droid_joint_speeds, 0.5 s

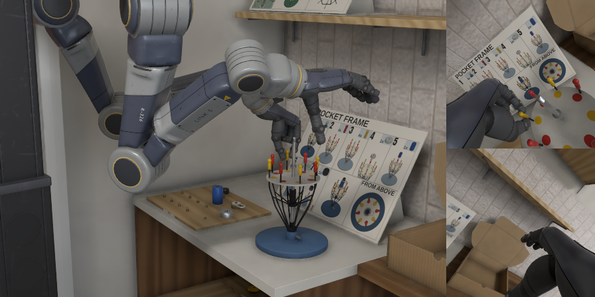R joints -74 15 135 137 45 -78 -46, 381 -360 377, 57 -9 -82, 81 -14 57, 96, tips 15 -12 123, 21 106 124, 4 106 125, -13 107 122, -28 104 102. L joints -10 33 -32 78 -6 -72 37, 560 -33 213, 6 -2 -100, -99 10 -6, 1, tips 16 -36 124, 17 -60 125, 6 -45 63, -10 -43 56, -22 -42 51. Torso joints 715. Base. Camera -487 -1110 597, 60 76 -24, 78 -62 0

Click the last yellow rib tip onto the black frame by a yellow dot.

[0.00, 0.00, 0.00, 0.00, 0.00, 0.00, 0.00, 0.00, 0.000, 0.000, 0.000, 0.000, 0.000, 0.000, 0.000, 0.000, 0.000, 0.000, 0.000, 0.000, 0.000, 0.000, 0.000, 0.00, 0.01, 0.00, 0.01, 0.00, -0.01, -0.01, 0.93, 0.000, 0.006, 0.000, 0.000, 0.000, 0.000, 0.000, 0.003, 0.015, 0.000, 0.006, 0.014, 0.001, 0.005, 0.011, 0.000, 0.000, 0.000, 0.000]
